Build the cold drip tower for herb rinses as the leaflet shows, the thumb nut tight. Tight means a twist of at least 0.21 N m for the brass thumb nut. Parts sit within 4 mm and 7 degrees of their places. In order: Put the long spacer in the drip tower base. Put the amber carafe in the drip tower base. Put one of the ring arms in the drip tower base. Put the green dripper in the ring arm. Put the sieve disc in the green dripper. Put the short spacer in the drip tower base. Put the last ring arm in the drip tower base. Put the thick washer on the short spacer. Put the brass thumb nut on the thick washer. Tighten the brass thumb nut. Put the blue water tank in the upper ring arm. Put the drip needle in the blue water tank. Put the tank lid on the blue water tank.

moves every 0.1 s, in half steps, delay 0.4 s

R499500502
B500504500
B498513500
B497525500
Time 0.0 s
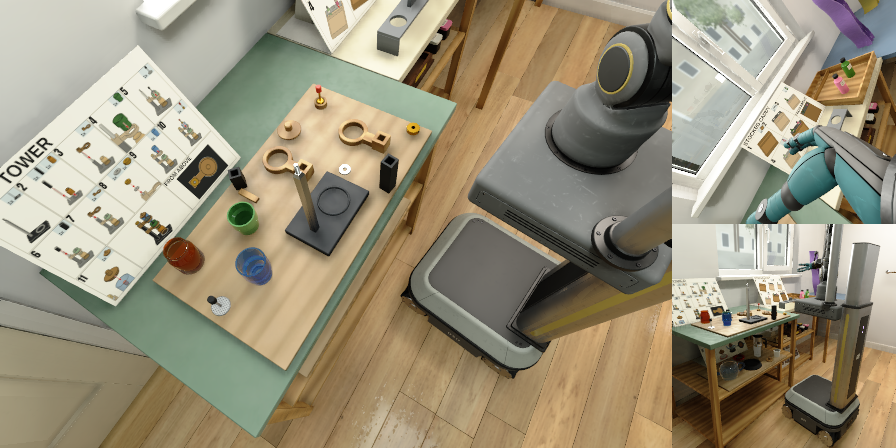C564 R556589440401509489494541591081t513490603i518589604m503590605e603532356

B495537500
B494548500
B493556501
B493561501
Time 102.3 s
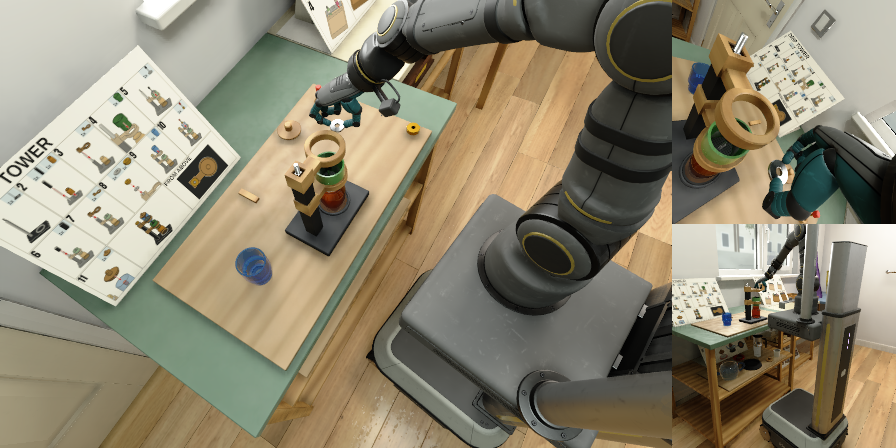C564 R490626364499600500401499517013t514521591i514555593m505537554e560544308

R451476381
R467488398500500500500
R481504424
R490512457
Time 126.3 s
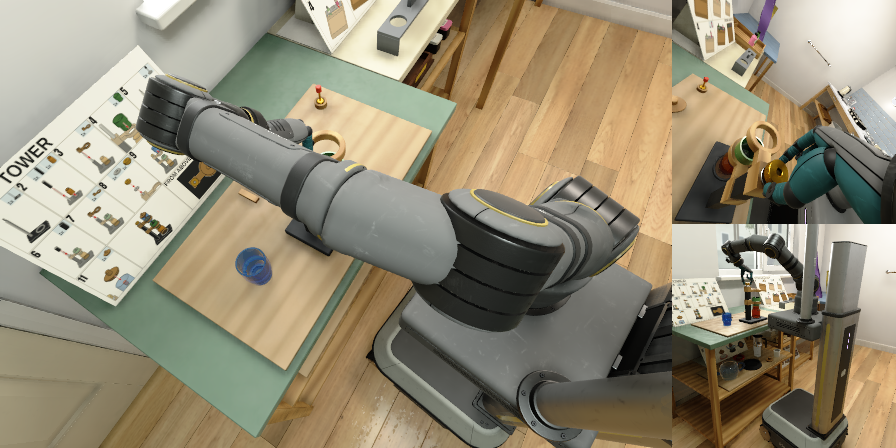C564 R476614333500600500583500556017t512519604i513560606m506538553e524565275

R502498501500366500500m500500505
R500502500500366500500m500500505
R500506500500368500500m500499504
R500510500501366498500m500499504
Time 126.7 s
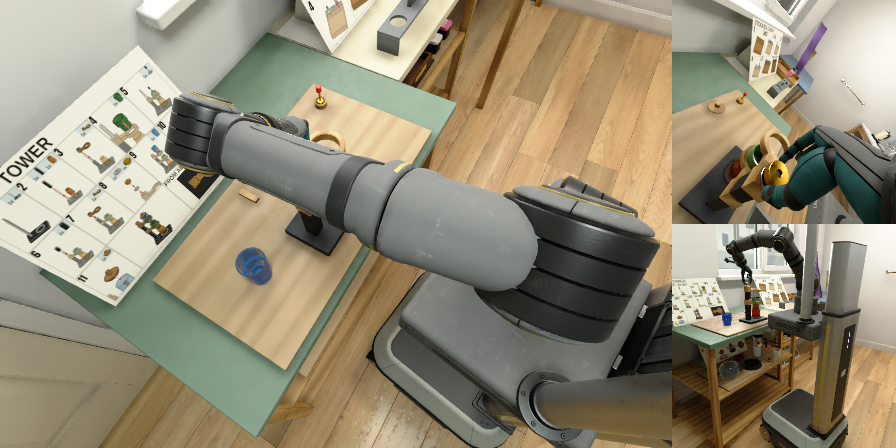C564 R476614333500600500540500592023t512515604i513564606m506538554e541554273

R498506499501372498500
R499502502500380500500
R500498504499388502500
R500498504501390503500
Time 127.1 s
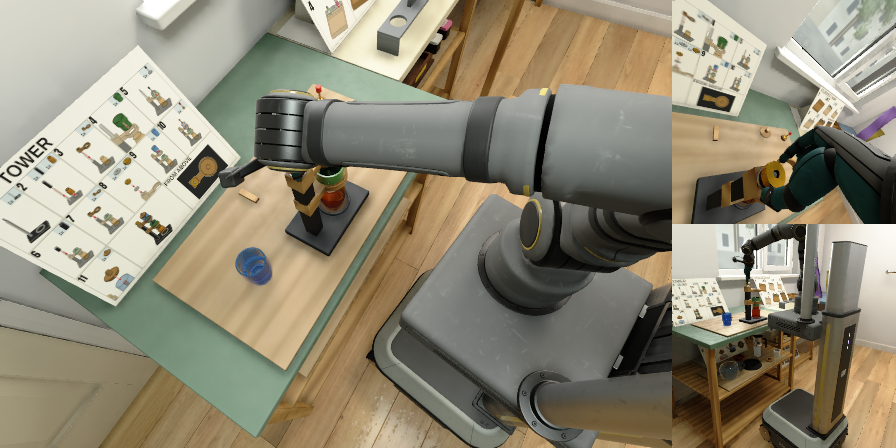C564 R477613333500600500463500593024t512514604i513564606m506537560e561545284

R500498504501392503500
R500500504502384501500
R498498503499376502500
R498498503499368502500
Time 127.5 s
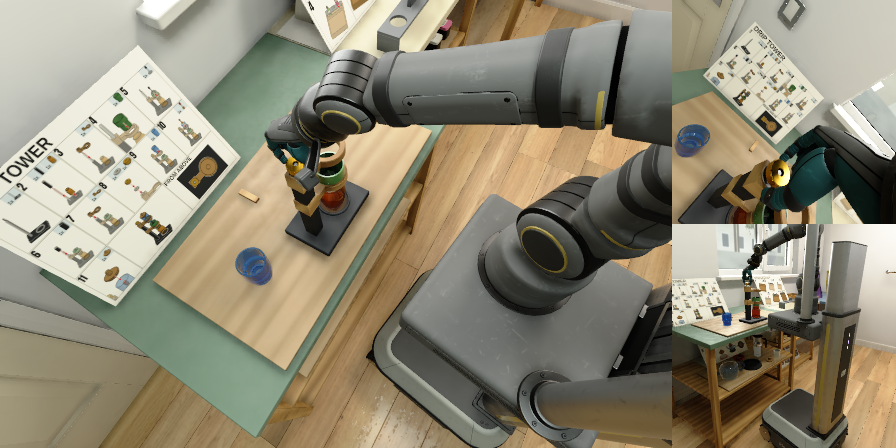C564 R477614332501600499411501546024t512514604i513564606m506537562e569543293

R496496502498364503500
R498496503499362502500
R501498503499362502500
R502498504498362499500
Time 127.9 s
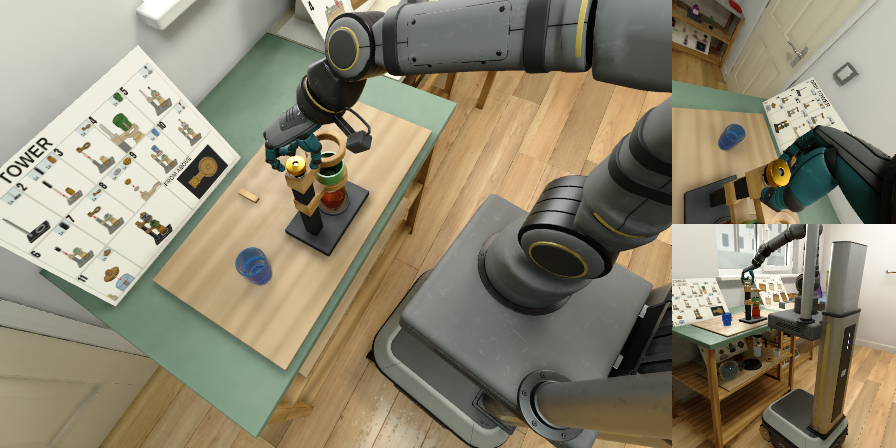C564 R477614332501600500402501479024t512514604i513564606m506537562e562543303

R502498504498364499500
R501498503498364499500
R502500501498364499500
R502500501498364499500
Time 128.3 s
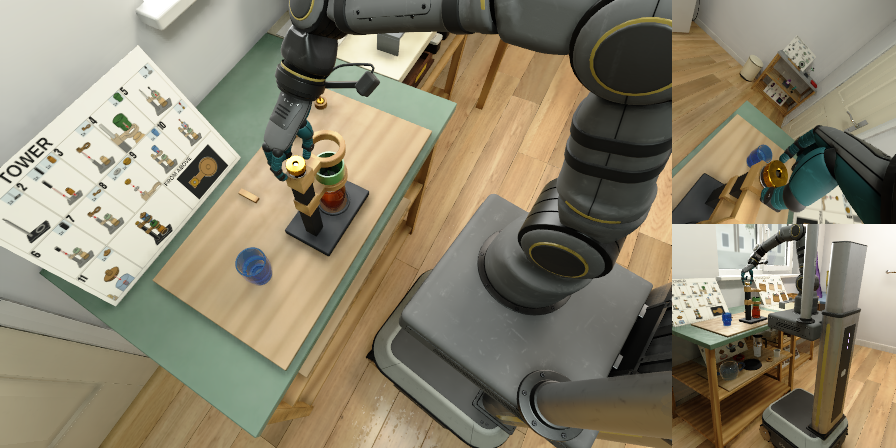C564 R476614332500600501448501415024t512514604i513564606m506537562e547547314

R501500503500366500500
R501498503500398500500
R499498502501440498500
R502498501
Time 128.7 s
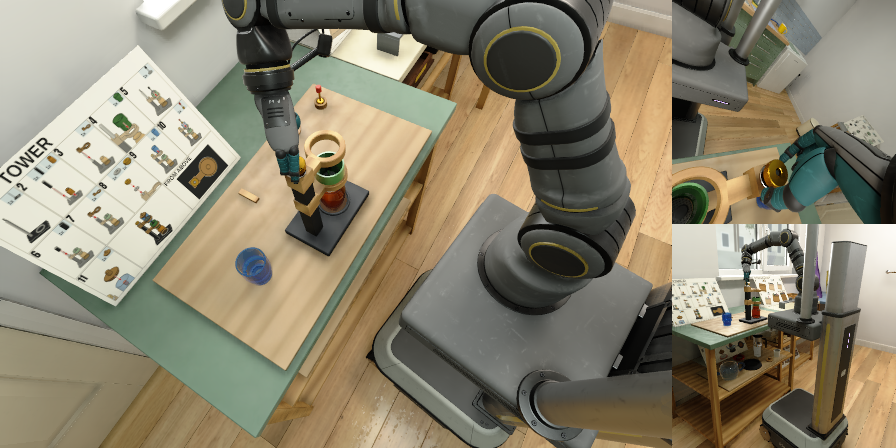C564 R476614332500600500526500404024t512514604i513564606m506537562e533556321

hold
hold
hold
R501498503500504500500t500504500i500495500
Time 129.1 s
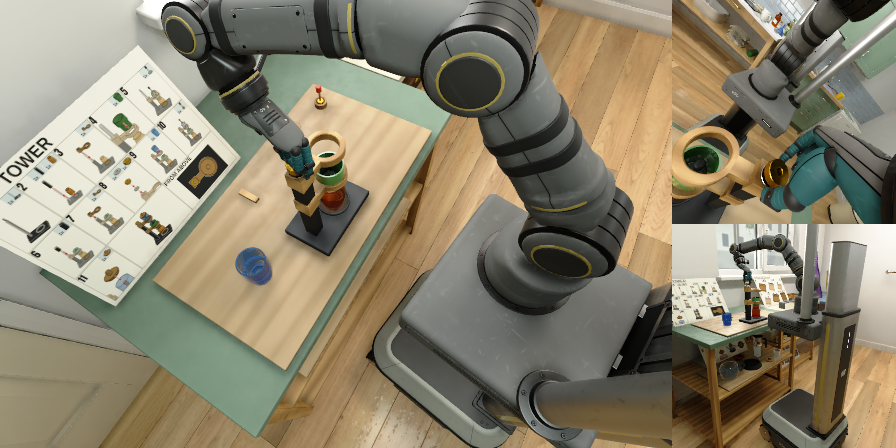C564 R476614333500600500573500432024t512514604i513564606m506537562e528560321

R501498503500506500500t500505500i500494500
R501498503500510500500i500494500
R502500501500514500500t500505500i500494500
R500500500499526502500t500504500i500498499
R500500500499542502500t500501500
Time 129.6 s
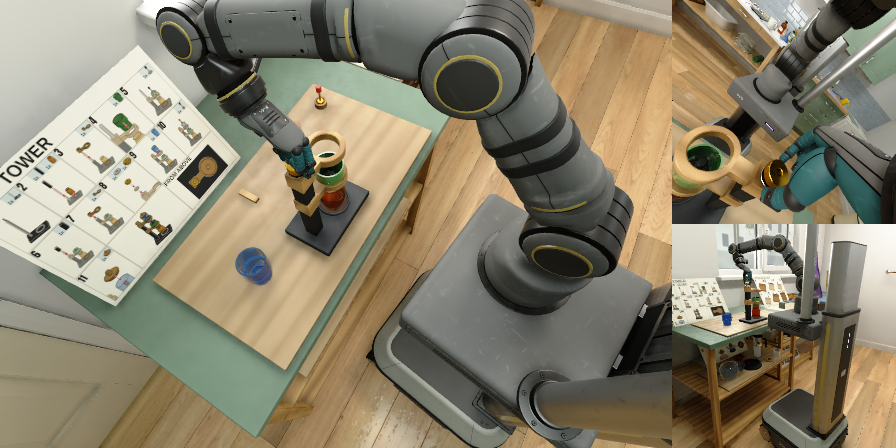C564 R476614333500600500573500432021t512515604i513562606m506537562e528560321

R501498503500572500500t501504499i501493498
R501498503500602500500t501508498i501488498m500500498
R501498503500622500500t502511497i502486497m500500497
R501498503499632502500t502511497
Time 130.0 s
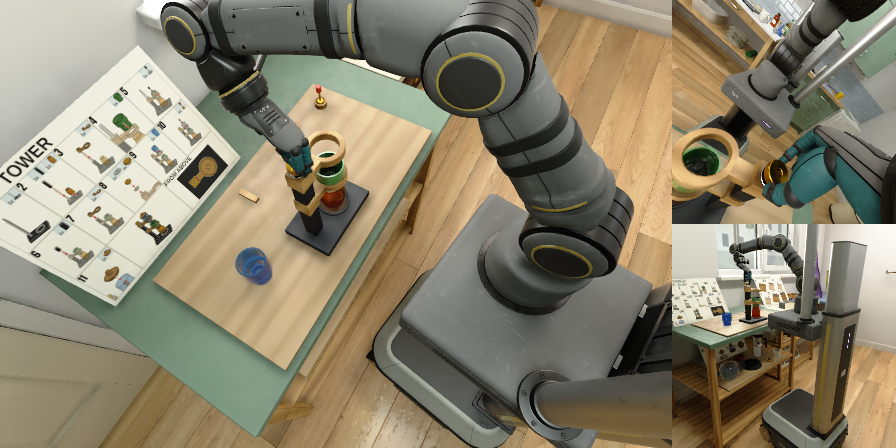C564 R476614332500600500565500424016t512519605i513559606m506537562e529559322

R501498503499636502500m500500497
R501498503499636502500m500500497
R501498503500636500500t502511498
R501498503500636500500m500500497
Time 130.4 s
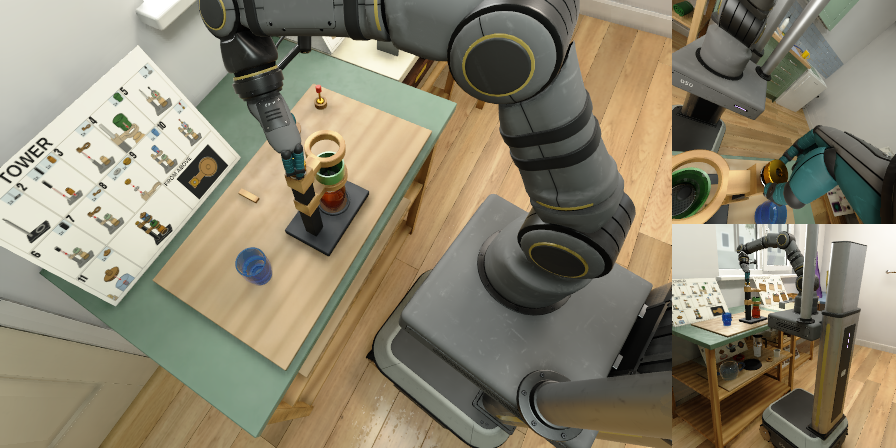C564 R476614332500600501513501401014t512520604i513557605m506537560e539552320

R501498503500634500500
R503498502499634502500
R503500502499632502500t503512497m500500498
R502498501501630503500
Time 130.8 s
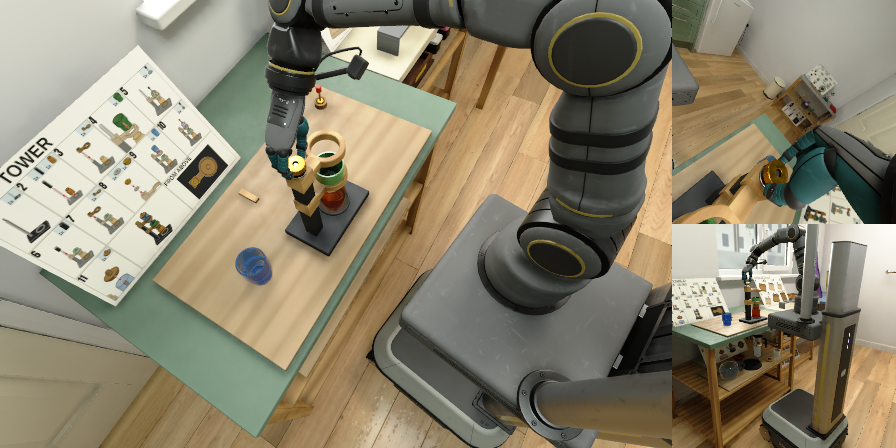C564 R476614332500600500437501422014t512520604i514557605m506537557e553545310

R502498501501624503500e538504430
R500498500502618501500
R500498500502616501500m500501499
R500498500503618499500e468514424
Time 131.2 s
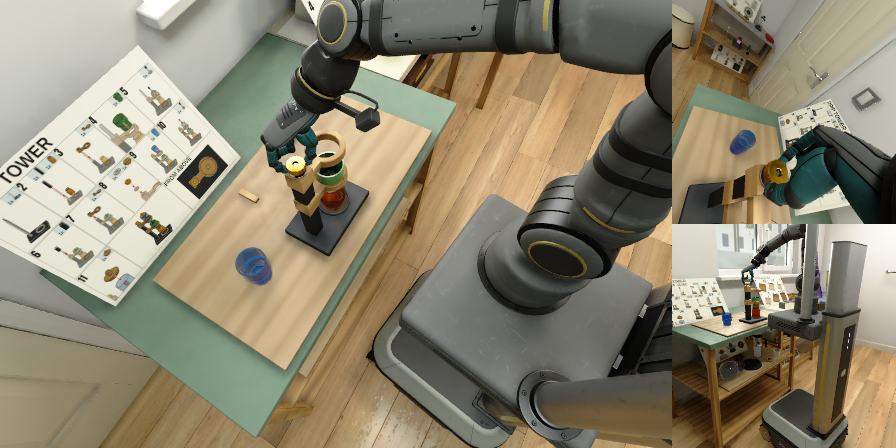C564 R476614333501600499401501490014t512520604i514557605m506537554e566543299

R500498500503622499500
R499498502503628499500e427524434
R499496502503632499500
R499498502503634499500
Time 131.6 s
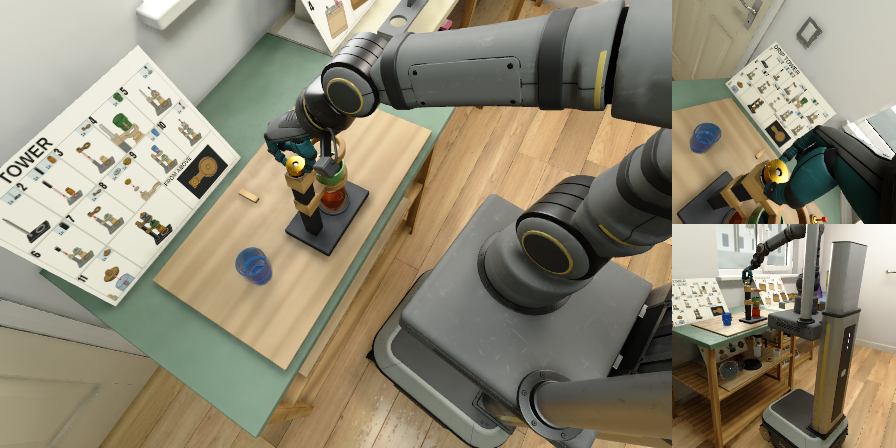C564 R477614333500600498418501557014t512521604i513558606m506537553e566544287

R499500502503636499500
R500500500501636498500
R500502500499634497500
R500502500498634499500
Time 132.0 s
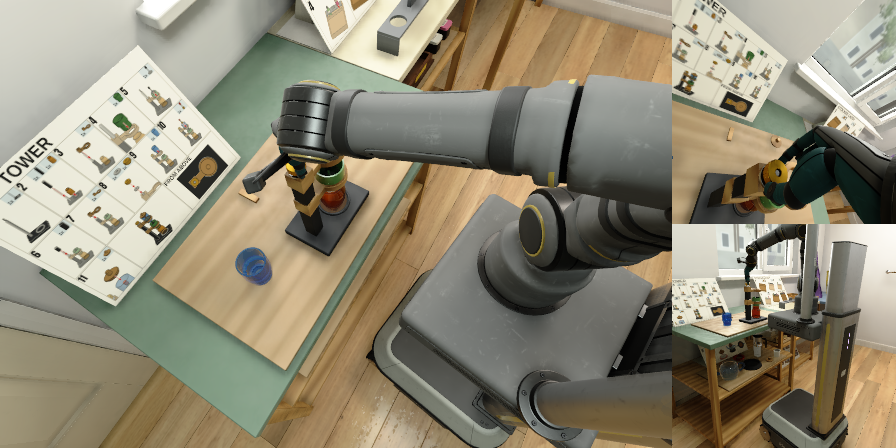C564 R477614333499600499479501598015t512520604i514557606m506538553e552549276

R500500500498618499500e397560537
R499500502498576499500
R499500502498536499500t504511498
hold
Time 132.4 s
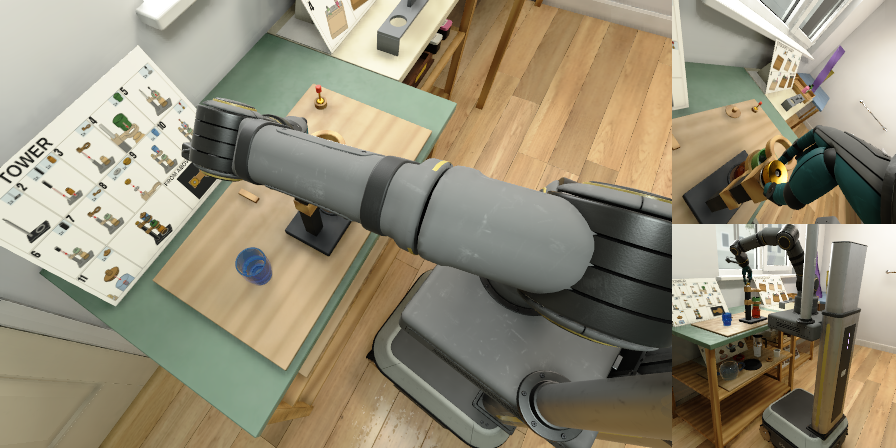C564 R477614333499600500555500583015t512520604i514557606m506538553e530562271

hold
hold
R499498502498498499500t502507499i500492498
R499498502498494499500t500501500i500499500
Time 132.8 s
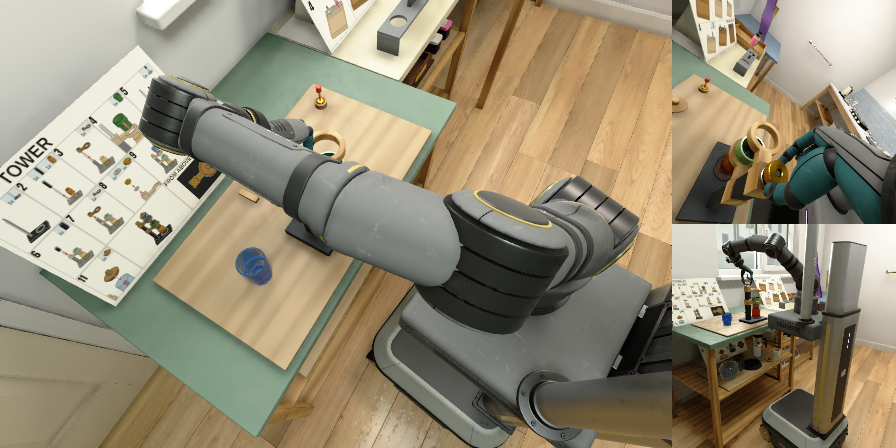C564 R477614333499600501585500552015t512520604i513557606m506538553e523566276

R499498502498480499500t500499500i500501500
R499498502500462500500t500498500i501501500
R499498502500428500500t500498500i501502500
R501498503500396500500t500497500e591440479
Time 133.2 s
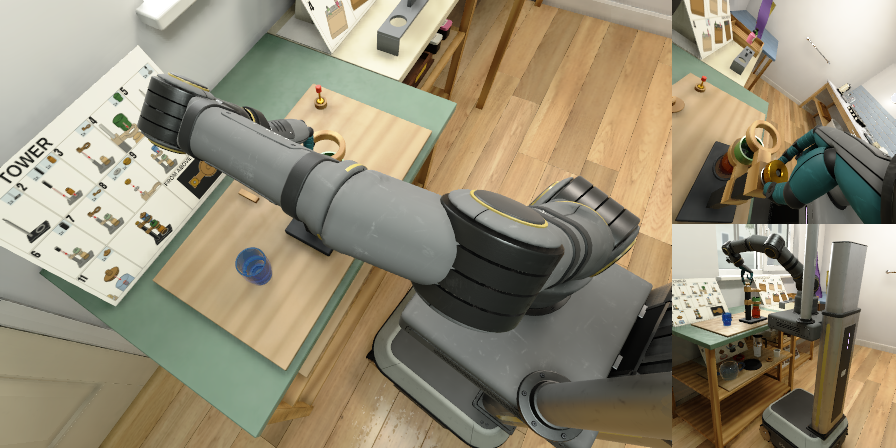C564 R477614333500600500585500552015t513520604i513557605m506538553e523566276

R502498501500376500500t500496500i500506500m500499503
R502498501502368501500i499505500m500500505e632420524
R502500501502366501500m500500505
R500504500501366498500m500500505
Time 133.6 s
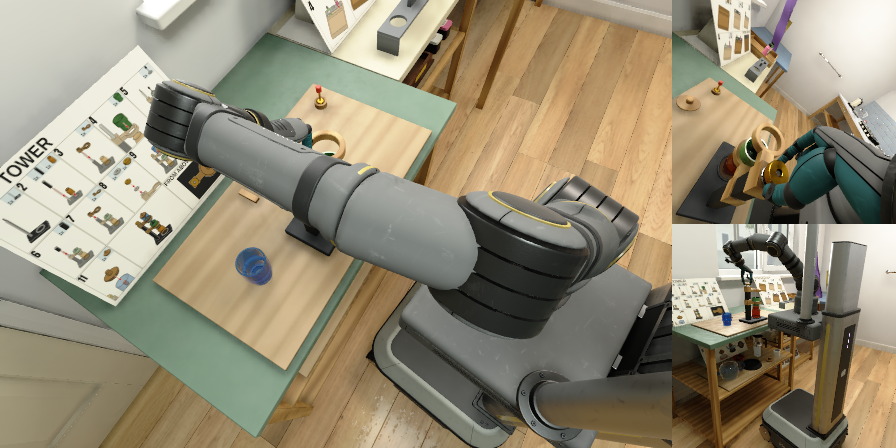C564 R476614333500600500568501573018t512518604i514560606m506538553e531561272

R500508500501366498500m500500504e607458562
R498508499501368498500m500499504e586476550
R498504499500374500500e566484545
R499500502500382500500
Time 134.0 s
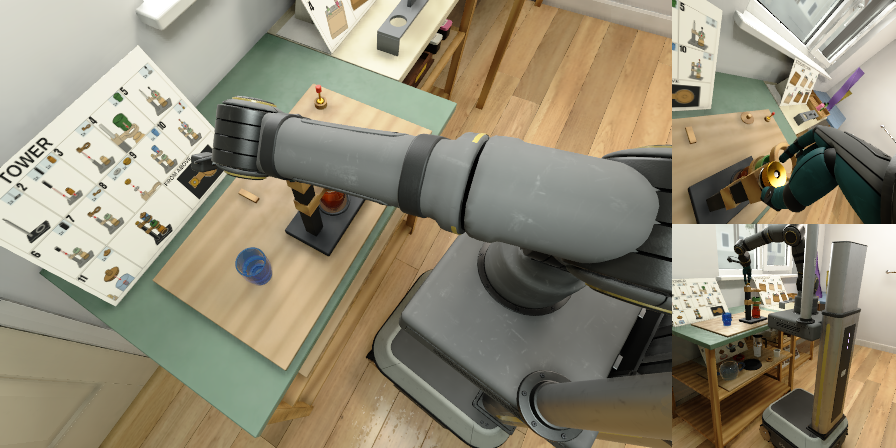C564 R476613333499600500497500600024t512515604i513565606m506537557e554548279

R500498504501388503500
R500498504501390503500
R500498504501390503500
R500498504500384500500
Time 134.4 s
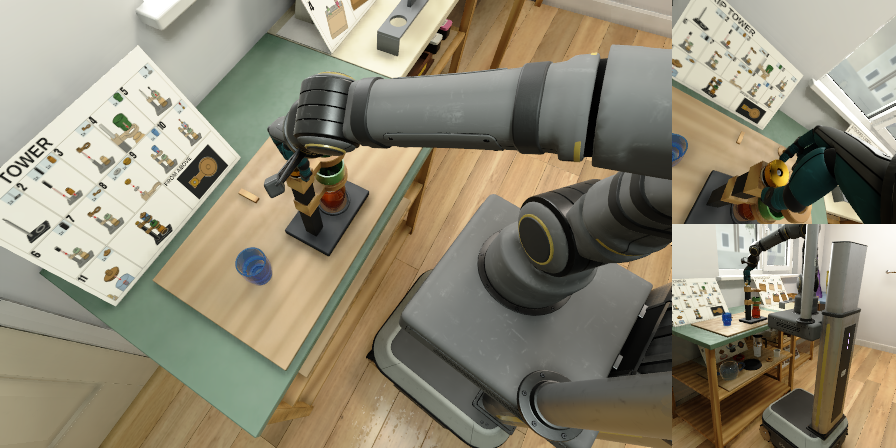C564 R476614332501600499428501570024t512514604i513565606m506536562e566544288

R497498505499374502500
R498498503499366502500
R498496503498362503500
R499496502499362502500
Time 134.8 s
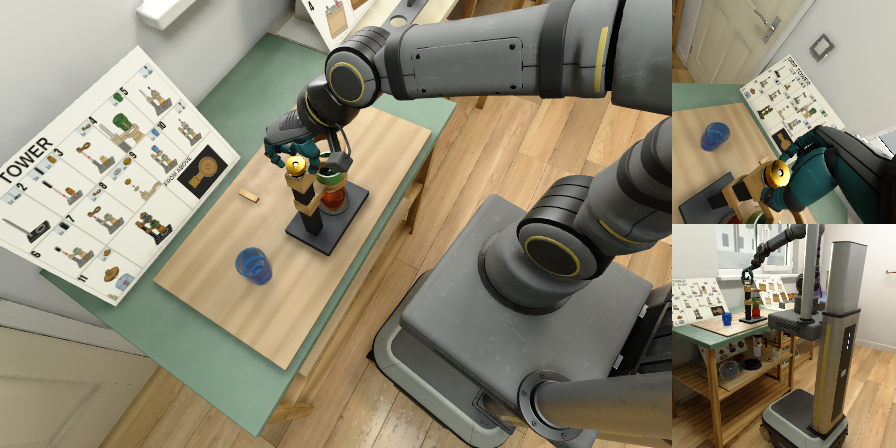C564 R477615332501600500401501512024t512514604i513565606m506536562e567543298

R501498503497362501500
R502500504498364499500
R502500504498364499500
R501498503498364499500
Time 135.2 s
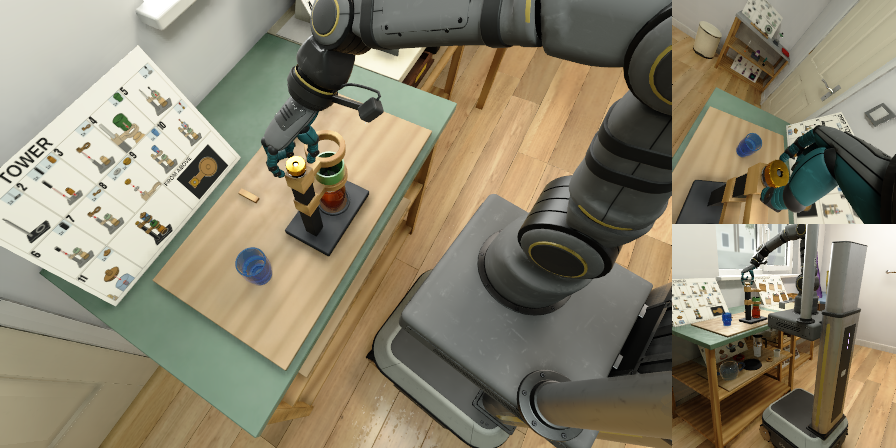C564 R476614332500600501421501439024t512514604i513565606m506536562e554545309

R502498501498364499500
R501500503500364500500
R502500501500370500500
R499498502500406500500
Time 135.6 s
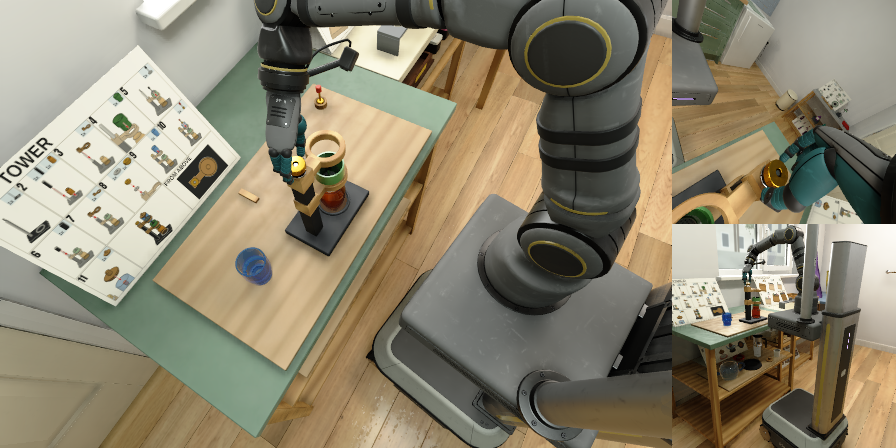C564 R476614332500600500490500400024t512514604i513565606m506536562e539552320

hold
R501498503501482498500
R502498501
hold
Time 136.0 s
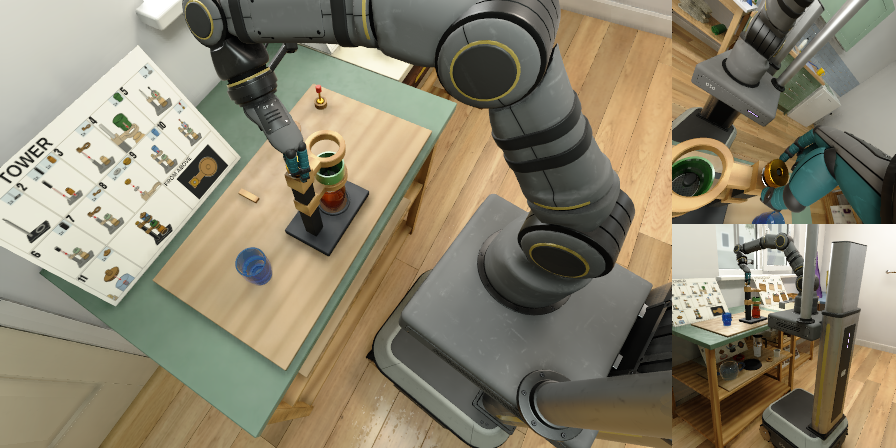C564 R476615333499600500564500423024t512514604i513565606m506536562e529559322

hold
hold
R502500501499502502500t501502500i500497499
R502500501499504502500t501505500i500494499
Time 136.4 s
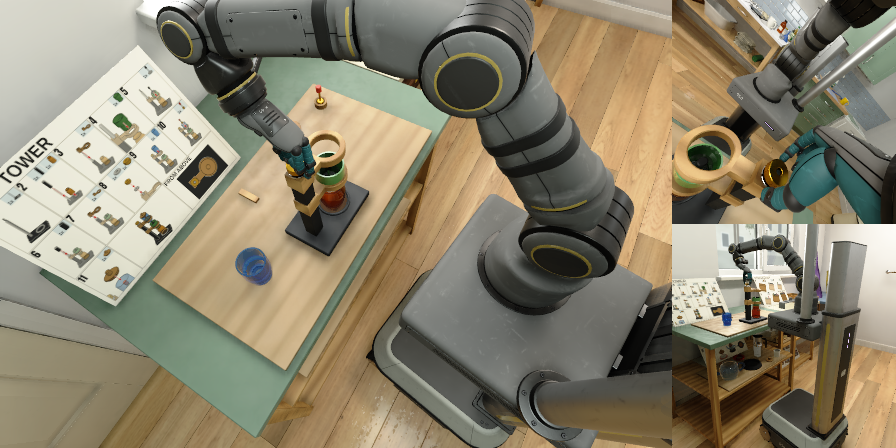C564 R476614333500600500574500432024t512514604i513565606m506536562e528560322

R502500501500510500500t500505500i500494500
R501498503500516500500t500504500
R501498503500526500500t500504500i500496500
R501498503500540500500t500504500i500499500
R502500501500572500500t500499500i500498500
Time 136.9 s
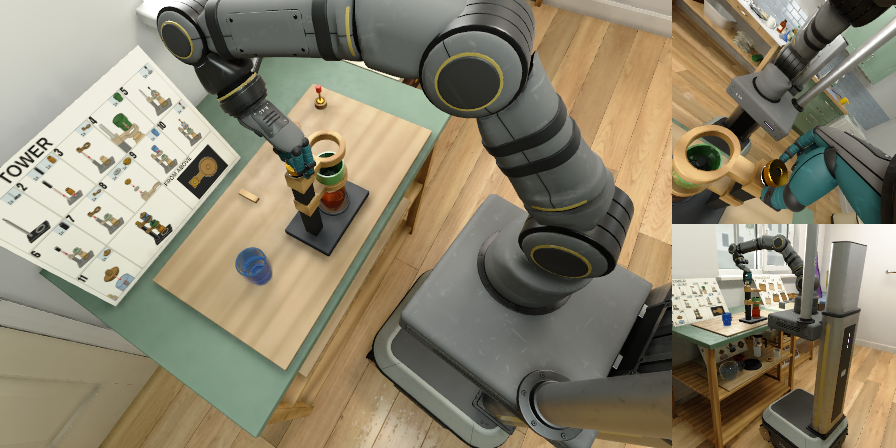C564 R476614332500600500573500431020t513517604i513561605m506536562e528560322

R502500501500602500500t501504499i501494499
R502500501500624500500t501508498i501489497m500500498
R501498503499632502500t501512497i501487496m500500497
R501498503499636502500t502512497i501488497
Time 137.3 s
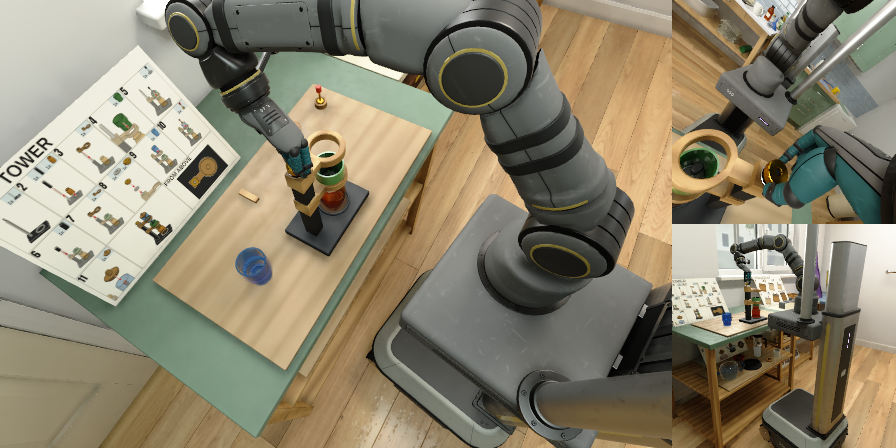C564 R476614332500600500559500419016t512520605i513559606m506536562e531558322

R501498503499636502500t502512497m500500497
R501498503499636502500m500500497
R501498503499634502500
R501498503500634500500m500500497
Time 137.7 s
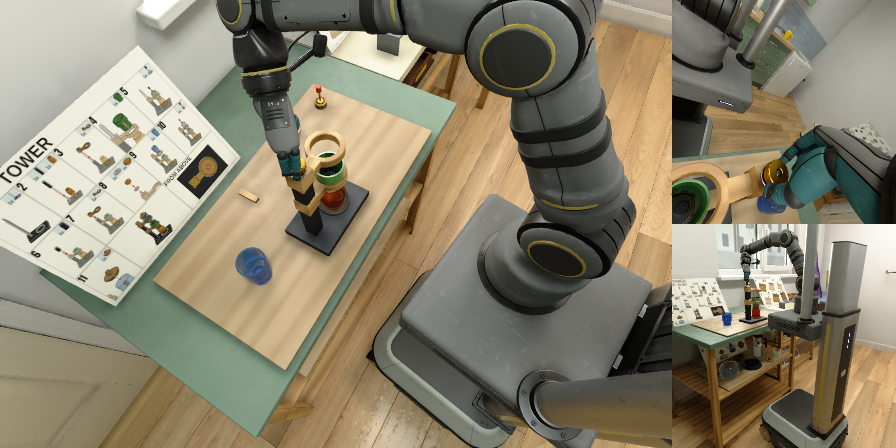C564 R476615332500600501492501400014t512520604i513557605m506536560e542550318

R501498503500634500500
R502498501500632500500
R502496501499630502500m500500498
R502496501501622503500e536504433
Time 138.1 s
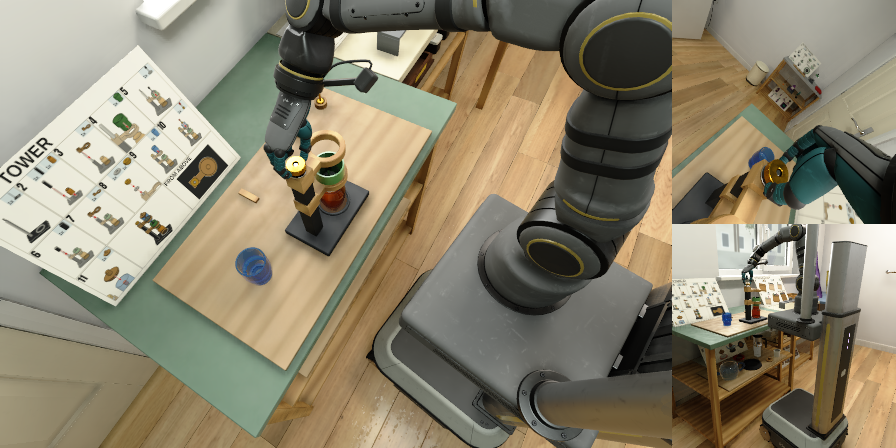C564 R476615333500600500423500436014t512520604i513557605m506537557e557544307

R499496502501616503500
R499498502502612501500
R499498502502614501500i502487497m500501499
R499498502503620499500e452514440
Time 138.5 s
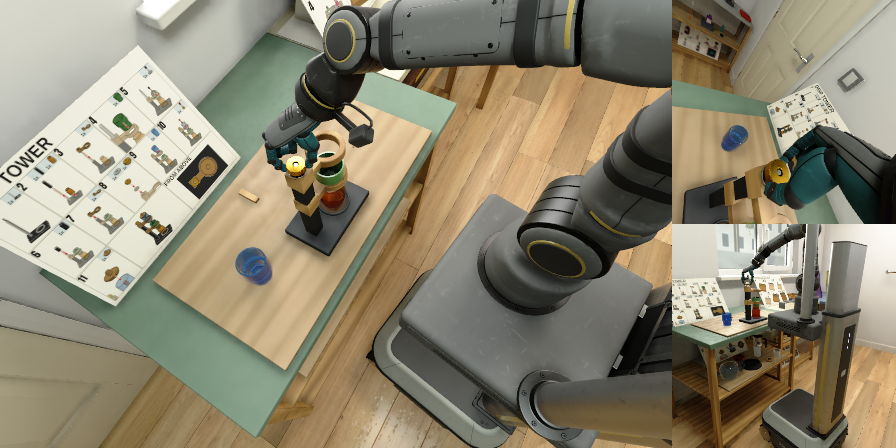C564 R477615333501600499400501510014t512521604i513558605m506537554e568543296

R499498502503628499500
R499496502503632499500e412524453
R501494503503634499500
R501496503501636498500t504511498
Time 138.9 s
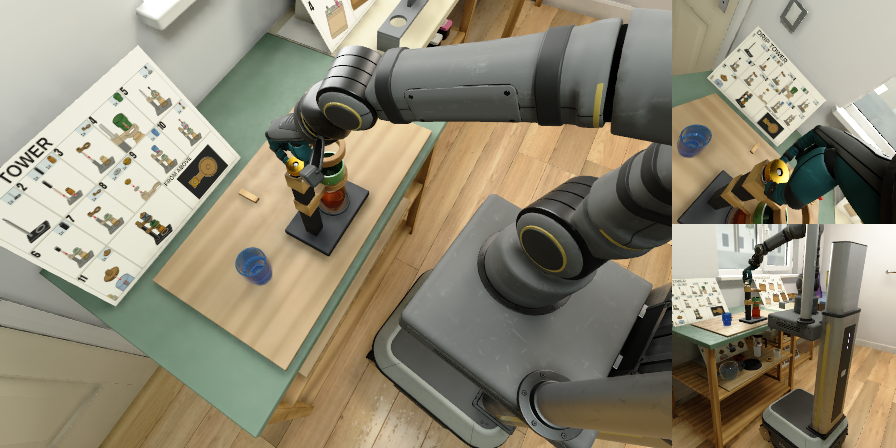C564 R477615333500600498428501570014t512521604i513558605m506537553e565545285

R499500502499636497500
R499502502498634499500
R500502500498634499500
R500500500498634499500
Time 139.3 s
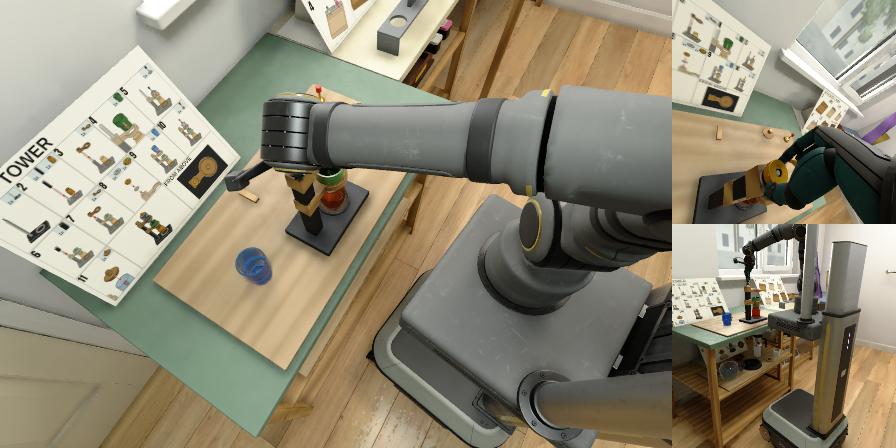C564 R477614333499600500498500600014t512520604i514557606m506538553e548550276

R499500502498634499500e397568558
R499498502498620499500
R499498502498580499500
R499498502498540499500
